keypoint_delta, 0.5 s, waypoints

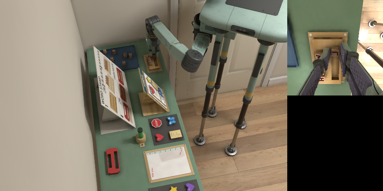R -8 1465 1495, 0 100 0, 98 0 17, 21. Base. Camera 2316, -4 79 62, 100 5 0

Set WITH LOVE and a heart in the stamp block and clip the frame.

R422455498499500499499500499 B500500500
